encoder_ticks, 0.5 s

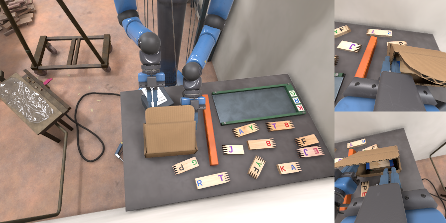R joints -25 -1 119 -14 -75 15, 535 -65 1042, 70 6 -71, 13 -99 4, 9. L joints -22 0 98 -30 -51 35, 591 103 967, 81 9 -57, 9 -100 -2, 6. Torso joints 785. Base. Camera 855 -21 1662, -43 2 -90, -3 100 3
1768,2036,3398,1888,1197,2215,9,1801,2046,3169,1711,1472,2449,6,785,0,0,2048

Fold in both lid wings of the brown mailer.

1707,2263,3312,1984,850,2267,0,1801,2046,3168,1710,1473,2449,4,785,0,0,2048
